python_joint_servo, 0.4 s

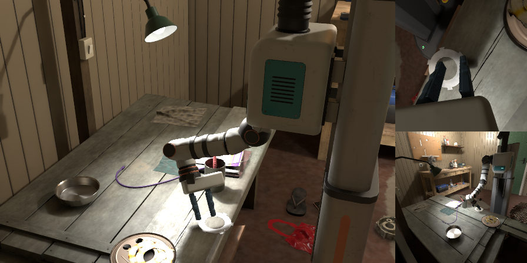R joints 10 0 62 27 -100 46, 287 -122 42, -43 45 -78, 74 68 -1, 37. Torso joints 672. Camera -59 866 851, 30 -84 -45, -94 -34 0
arm.servo_j([0.180, -0.005, 1.080, 0.474, -1.743, 0.799])
arm.gripper.move(0.037)
torso.move(0.672)

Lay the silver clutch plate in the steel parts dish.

arm.servo_j([0.228, 0.000, 0.951, 0.504, -1.664, 0.769])
